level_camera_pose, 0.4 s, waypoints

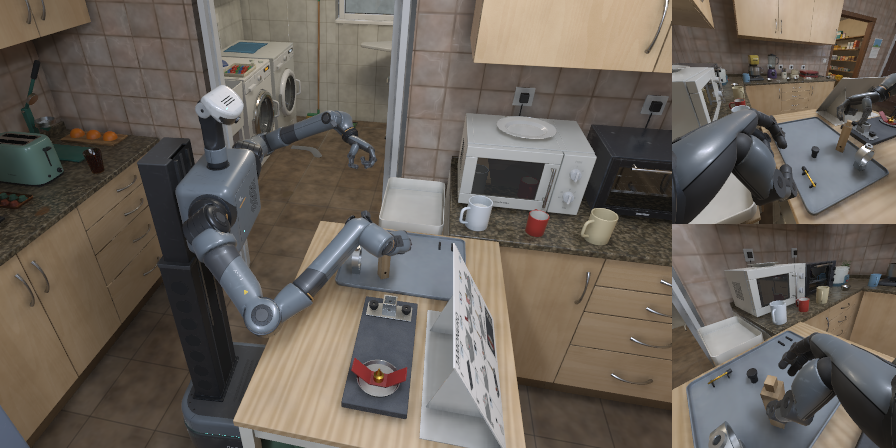R 161 858 1136, -21 76 61, 95 0 32, 50, tips 17 14 123, 27 80 125, 6 80 125, -13 40 66. L 93 783 1502, -9 75 -65, -95 13 28, 12, tips 17 -26 108, 26 -66 109, 6 -44 74, -13 -40 66. Base. Camera 1005, 0 56 83, 100 0 0
R540715534479576561595500532050t500500500i500500500m500500500r500500500 L523696626491575435405513528012t500500500i500500500m500500500r500500500 B500500500

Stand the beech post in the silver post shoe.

R539726538480577561595500532050 Lr500500499
